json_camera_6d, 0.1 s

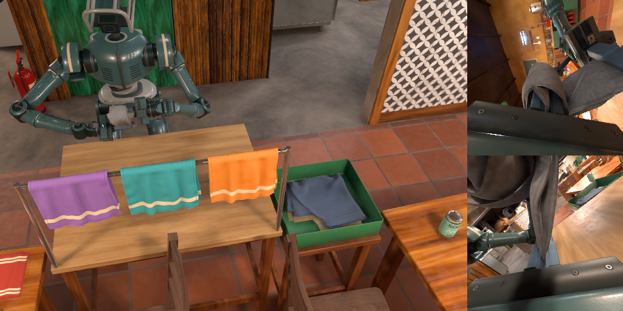R -464 -134 1932, 98 -13 15, 17 93 -31, 4. L -485 -176 1838, -97 14 -18, 6 93 37, 4. Base. Camera 2242, 1 -72 -69
{"right": {"position": [-0.464, -0.134, 1.932], "rotation": [0.104, -0.334, -0.937, 0.171, 0.934, -0.314], "gripper": 0.004}, "left": {"position": [-0.485, -0.176, 1.838], "rotation": [-0.215, -0.353, 0.911, 0.063, 0.926, 0.373], "gripper": 0.004}, "base": [0.000, 0.000, 0.000]}

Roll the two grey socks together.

{"right": {"position": [-0.468, -0.147, 1.933], "rotation": [0.134, -0.188, -0.973, 0.160, 0.973, -0.165], "gripper": 0.000}, "left": {"position": [-0.485, -0.176, 1.839], "rotation": [-0.216, -0.387, 0.897, 0.057, 0.912, 0.407], "gripper": 0.003}, "base": [0.000, 0.000, 0.000]}
